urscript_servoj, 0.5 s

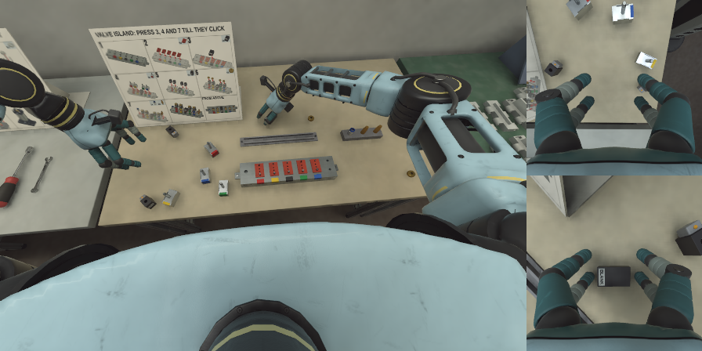R joints 78 24 -100 66 -91 46 -98, 614 -72 25, 28 33 -90, 76 -65 0, 59, tips 19 -37 131, 19 37 131, -19 38 131, -19 -38 131. L joints 69 87 -68 120 100 -84 32, 388 320 164, 0 -22 -98, -100 0 0, 61, tips 19 38 131, 19 -38 131, -19 -38 131, -19 39 131. Torso joints 715. Base. Camera 112 -4 571, 39 -4 -92, -9 -100 0
servoj([1.3563, 0.4249, -1.7464, 1.1600, -1.5897, 0.8114, -1.7071]) # right
rq_move(121) # right
set_thumb([0.019, -0.037, 0.131]) # right
set_index([0.019, 0.037, 0.131]) # right
set_middle([-0.019, 0.038, 0.131]) # right
set_ring([-0.019, -0.038, 0.131]) # right
servoj([1.1971, 1.5155, -1.1949, 2.0894, 1.7396, -1.4585, 0.5554]) # left
rq_move(117) # left
set_thumb([0.019, 0.038, 0.131]) # left
set_index([0.019, -0.038, 0.131]) # left
set_middle([-0.019, -0.038, 0.131]) # left
set_ring([-0.019, 0.039, 0.131]) # left
set_torso([0.715])
set_base([0.000, 0.000, 0.0000])

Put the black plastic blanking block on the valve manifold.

rq_move(176) # right
set_thumb([0.019, -0.025, 0.130]) # right
set_index([0.019, 0.022, 0.130]) # right
set_middle([-0.019, 0.026, 0.130]) # right
set_ring([-0.019, -0.025, 0.131]) # right
set_index([0.019, -0.039, 0.131]) # left
set_base([0.000, 0.000, -0.0001])
